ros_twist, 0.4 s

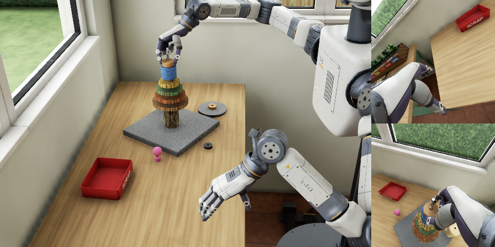R 592 -353 300, 11 46 -88, 97 -24 0, 20, tips 15 22 124, 15 72 125, 6 43 69, -10 40 62, -21 40 56. L 492 320 161, 0 0 -100, -100 0 0, 96, tips 15 12 123, 21 -106 124, 4 -106 125, -13 -107 122, -28 -104 102. Base. Camera 658 1204 958, -7 -86 -51, -99 10 -3

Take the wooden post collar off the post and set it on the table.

right_twist: {linear: {x: 0.000, y: 0.000, z: 0.114}, angular: {x: 0.00, y: 0.00, z: 0.00}}
right_gripper: {position: 0.006}
right_thumb: {thumb_x: 0.000, thumb_y: 0.000, thumb_z: 0.000}
right_index: {index_x: 0.000, index_y: 0.000, index_z: 0.000}
right_middle: {middle_x: 0.003, middle_y: 0.000, middle_z: -0.011}
right_ring: {ring_x: 0.000, ring_y: 0.002, ring_z: -0.009}
right_little: {little_x: -0.002, little_y: 0.001, little_z: -0.007}
left_twist: {linear: {x: 0.000, y: 0.000, z: 0.000}, angular: {x: 0.00, y: 0.00, z: 0.00}}
left_gripper: {position: 0.096}
left_thumb: {thumb_x: 0.000, thumb_y: 0.000, thumb_z: 0.000}
left_index: {index_x: 0.000, index_y: 0.000, index_z: 0.000}
left_middle: {middle_x: 0.000, middle_y: 0.000, middle_z: 0.000}
left_ring: {ring_x: 0.000, ring_y: 0.000, ring_z: 0.000}
left_little: {little_x: 0.000, little_y: 0.000, little_z: 0.000}
cmd_vel: {linear: {x: 0.000, y: 0.000}, angular: {z: 0.000}}
